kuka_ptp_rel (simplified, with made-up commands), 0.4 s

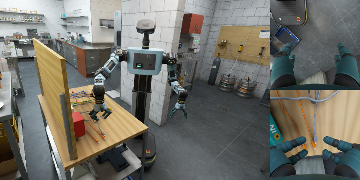R joints 55 26 -44 57 49 -94 -107, 588 -274 953, -2 0 -100, -54 84 1, 37, tips 19 -27 111, 19 26 111, -19 26 111, -19 -26 111. L joints -29 14 14 121 18 -95 -94, 272 340 834, 0 0 -100, 0 100 0, 112, tips 19 66 131, 19 -66 131, -19 -66 131, -19 66 131. Torso joints 814. Base. Camera 1418 -18 1540, -92 -4 -39, -6 100 5

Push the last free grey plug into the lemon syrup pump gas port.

R: PTP_REL {A1 0.47, A2 -3.08, A3 -0.98, A4 -6.44, A5 -1.14, A6 3.99, A7 -2.25}
R: GRIP(36.4)
